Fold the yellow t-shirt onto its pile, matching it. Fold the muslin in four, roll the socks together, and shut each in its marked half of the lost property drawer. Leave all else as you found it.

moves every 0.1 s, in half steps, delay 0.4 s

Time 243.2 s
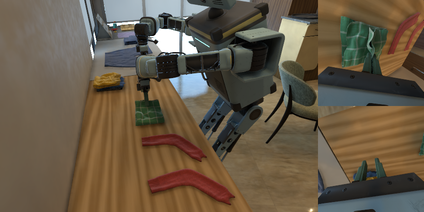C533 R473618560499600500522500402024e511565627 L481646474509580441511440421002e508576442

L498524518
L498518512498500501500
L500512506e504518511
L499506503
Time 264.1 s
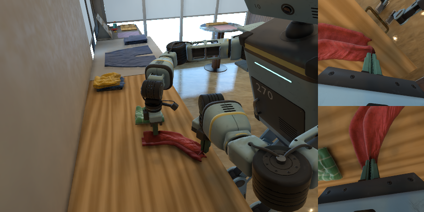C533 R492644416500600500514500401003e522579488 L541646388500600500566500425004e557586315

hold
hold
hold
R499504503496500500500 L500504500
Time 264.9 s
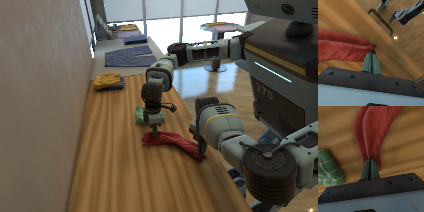C533 R491649421501600499512499401003e523581491 L540651392500600500564500424004e556588317

R496518512483500496500e514516529 L498516507
R496518512484500498500 L500516506
R496516512484500498500 L498514507
R495512510486500497500 L500512506
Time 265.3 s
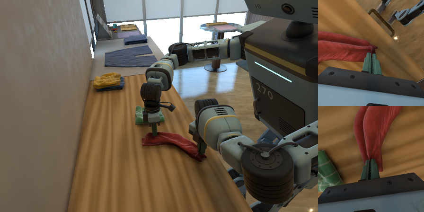C533 R491652423503599488512488402003e525583496 L540653393500600500564500424004e556589319

R497512510490500497500 L501510504
L501504502
R500500500498500501500
R500500500
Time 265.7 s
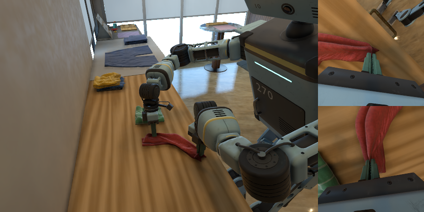C533 R490656425505597477512476404003e528586502 L540657395500600500564500424004e556591321

hold
hold
hold
R498500501500500500515 L500500500500500500515
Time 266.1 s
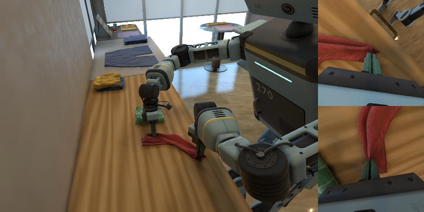C533 R490657426506597475512474404003e528587503 L540657395500600500564500423004e556592321

hold
hold
hold
hold
hold
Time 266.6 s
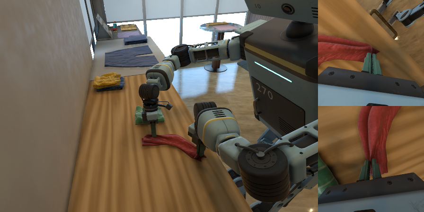C533 R490657426506597475512474404016e528587503 L540657395500600500564500424011e556592321

hold
R501490502 L500488500
R500480504 L499476498
R499464513503500501500 L501468497
R502456521506498500500 L503468497
R505452530512496502500 L503474497500498500500
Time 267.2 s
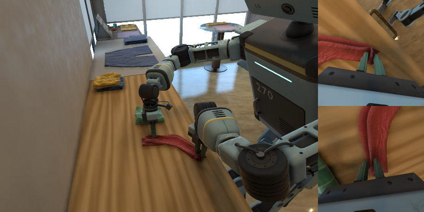C533 R490657426506597475512474404018e528587503 L540657395500600500564500423019e556592321

R510460541514494503500 L503482497500498500500
R513462549515494505500 L501486497
R515464550514494503500e512468530 L502488499
R517468549512494502500 L502492499500498500500
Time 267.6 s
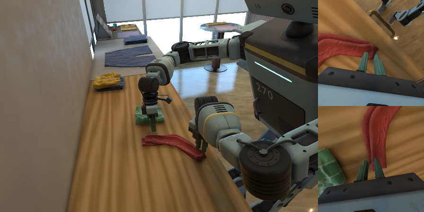C533 R490647431505598479514479403018e529582506 L540650395500600500565500424019e555588320

R517468549510496503500 L503492497
R518468551510496503500 L503492497
R518466551510496503500 L502492499
R515468550509496501500 L502492499
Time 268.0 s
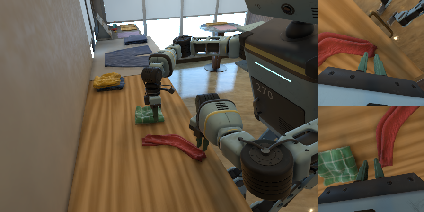C533 R493639441503599489519489402018e532576513 L541647394500600500565500424019e555587319

R515470548509496501500 L503492497
R513476540507498502500
R511482528504498500500 L501498497
R505490513 L500498500
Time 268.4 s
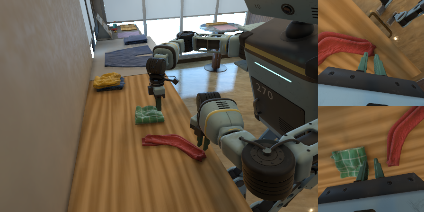C533 R497633451501600495521495402018e535573519 L541646394500600500566500425019e555586318

R501496504502500499500
hold
hold
R509502486500496500528 L504492488
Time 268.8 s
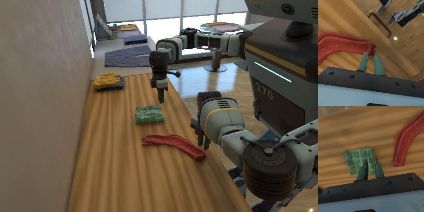C533 R499628459500600499523499403018e540570524 L542645393500600500566500425019e555586318

R521502466500492500500 L508484476500502500500
R535502446500490500500e480496476 L510476460500506500500
R544504431500486500500e475496469 L511470446500508500500
R547506428500484500500e469500460 L512468437500508500500
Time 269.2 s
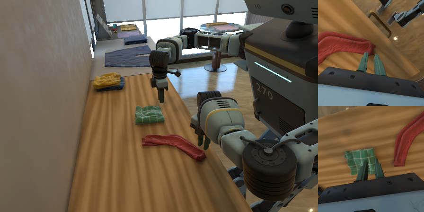C533 R499628459500600500523500403018e540570525 L542644393500600500566500425019e555585318

R549510427500484500500 L512470433500508500500
R547510428500484500500 L513470430499510498500
R546510426498484501500 L514470426497510499500
R546514426498484501500 L514476421497510499500e549472433
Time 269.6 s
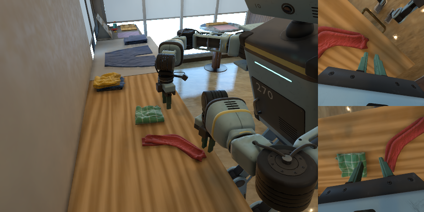C533 R507629446500600500532500405046e536570520 L544639383499600500562501422019e558582310

R547514428500484500500 L513478418500510500500
R545518429500484500500 L512478416500510500500
R542522432499486498500 L512482416500510500500
R539524435500488500500e480512437 L509482415499510498500
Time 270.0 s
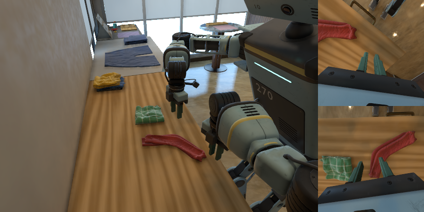C533 R519632429500600500545500411046e527572505 L547632366500600500556500417019e569576292

R537528440500488500500e484512437 L510484417497510499500
R536530443500488500500 L509484415498508501500
R534532444500488500500 L511486412500508500500
R533532446498488501500 L509488415500508500500
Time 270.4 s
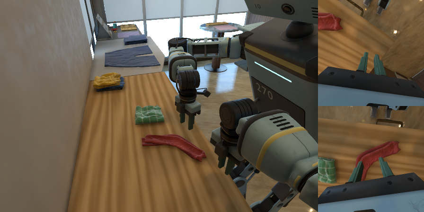C533 R527635415500600500553500415046e523575494 L550628350500600500550501413019e580573281

R532532449498490501500 L508490415498508501500
R524526458500492500500 L507492431497508499500
R516518470500494500500 L506496450
R508508486 L503498475500502500500
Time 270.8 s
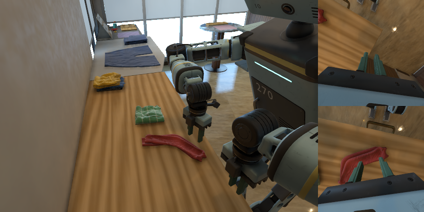C533 R535642403500600501561501420046e520579480 L552625331500600500544500410019e596571271

R501504497
hold
hold
hold
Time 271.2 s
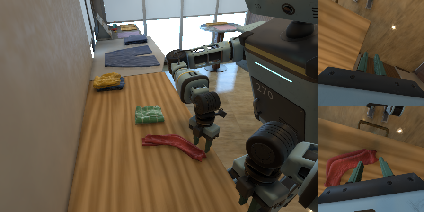C533 R540647395499600500565501424046e520583469 L553623318500600500540500408019e609570266

hold
R500506500
R502514499503498501500
R502524499
R502530499503500503500e501508487
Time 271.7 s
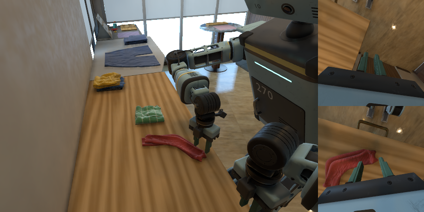C533 R540647395499600500565501424046e520583469 L553623318500600500540500408019e610570266

R502534499506500504500
R502532499
R504526499503500503500
R502520499
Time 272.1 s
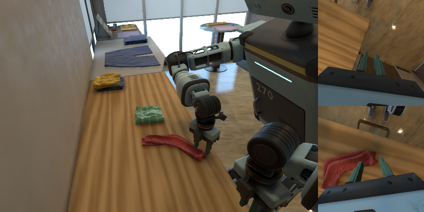C533 R540652395498600502565503424046e521585467 L553623318500600500540500408019e610570266

R500510500
hold
R500500500
hold
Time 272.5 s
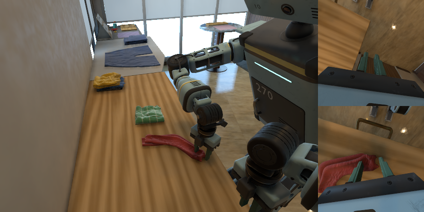C533 R540658394496600505565506425046e521588464 L553623318500600500540500408019e610570266

hold
R500502500
R500504500
R501506502
hold
R500504500
R498506501
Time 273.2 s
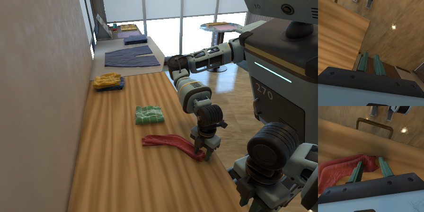C533 R540659394496600505565506425046e521588464 L553623318500600500540500408019e610570266

R500506500
hold
hold
hold
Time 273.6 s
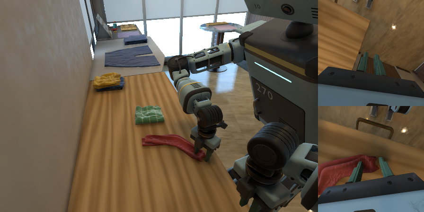C533 R541659394496600505565506425046e521589464 L553623318500600500540500408019e610570266

hold
R498504501500500500493
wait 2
R500504500500500500493
hold
R502506499500500500493
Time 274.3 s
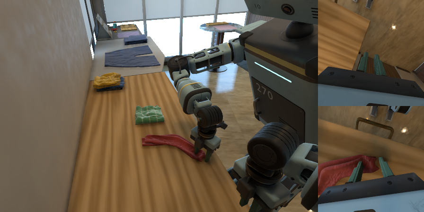C533 R540660394496600505565507425039e521589464 L553623318500600500540500408019e610570266

hold
R502504499499500498493
hold
R502504499499500498493
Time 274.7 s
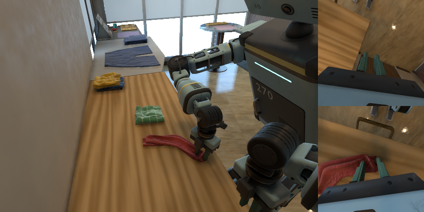C533 R540660394495600505565507425026e521589464 L553623318500600500540500408019e610570266

hold
R502506499500500500496
hold
R501504502499500498497
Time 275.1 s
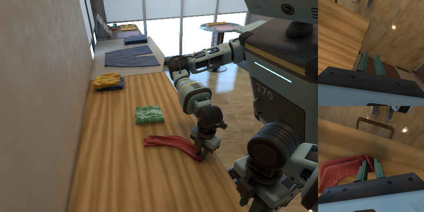C533 R540660394495600505565507424019e521589464 L553623318500600500540500408019e610570266

hold
hold
hold
R502504499500500500497
